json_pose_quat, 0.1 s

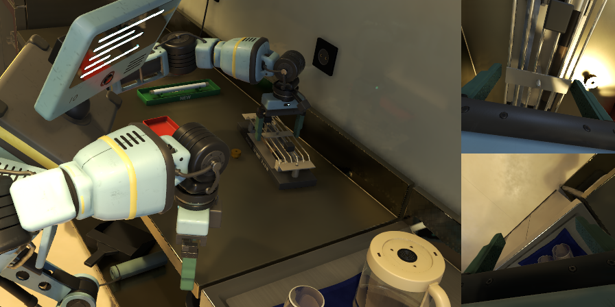R 424 -338 211, 0 0 -100, 0 100 0, 110. L 647 351 70, 0 0 -100, -95 -32 0, 107. Base. Camera 415 -1079 881, 6 85 -53, 99 -1 11
{"right": {"position": [0.424, -0.338, 0.211], "rotation": [0.000, 0.000, 1.000, 0.000], "gripper": 0.110}, "left": {"position": [0.647, 0.351, 0.070], "rotation": [0.001, -0.813, 0.583, 0.001], "gripper": 0.107}, "base": [0.000, 0.000, 0.000]}

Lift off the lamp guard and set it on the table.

{"left": {"gripper": 0.085}}
